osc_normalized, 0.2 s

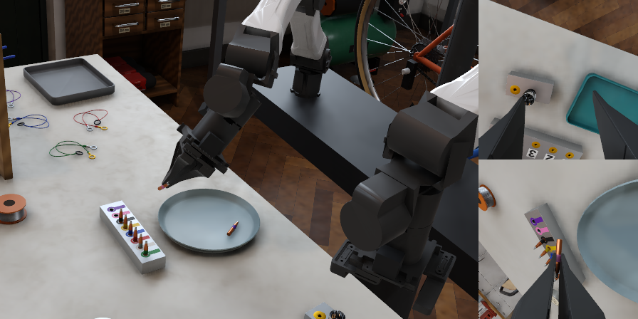R 539 -38 77, 64 -2 -77, -65 51 -55, 5. L 397 335 114, -5 -5 -100, -48 88 -2, 75. Camera 973 768 686, -49 -70 -52, -85 52 11

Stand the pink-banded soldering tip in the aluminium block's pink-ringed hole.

[0.104, -0.030, 0.000, 0.351, -0.111, -0.296, 1.00, 0.000, 0.000, 0.000, 0.000, 0.000, 0.000, -1.00]
